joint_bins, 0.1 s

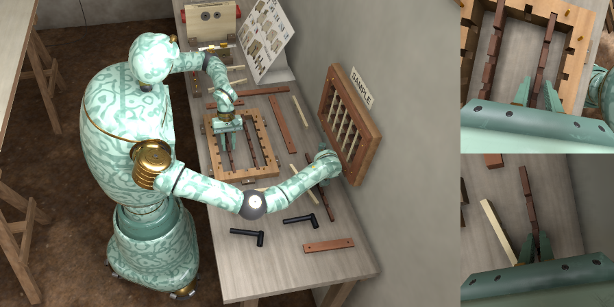R joints 81 28 -64 59 -125 94 -95, 662 -188 20, 12 37 -92, 99 0 13, 11. L joints 77 32 -78 127 -136 94 -26, 367 20 29, -1 -38 -92, -100 -1 1, 27. Torso joints 258. Base. Camera 178 -981 1196, 12 63 -76, 98 -18 1

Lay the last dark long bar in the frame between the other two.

128 128 128 128 128 128 128 0 134 127 132 128 134 132 128 63 128 128 128 128
